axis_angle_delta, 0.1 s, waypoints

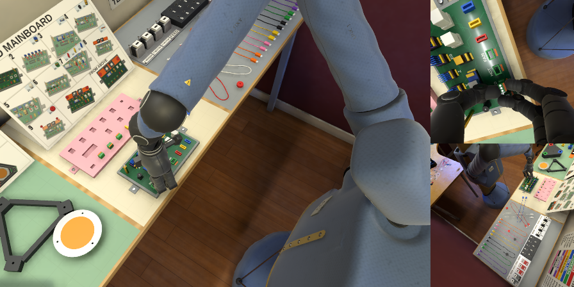R 577 100 767, 4 0 -100, -92 39 -3, 0, tips 0 -13 158, 15 13 160, -15 2 156. Base. Camera 233 352 1618, 27 -44 -85, -83 -56 3

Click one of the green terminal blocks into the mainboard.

position: 0.0 0.0 0.0; rotation: 0.02 0.98 0.19 0.9; gripper: 0.7; thumb: 0.0 -0.5 -0.1; index: 0.0 0.4 -0.1; middle: 0.0 0.5 0.0
base: 0.0 0.0 0.0
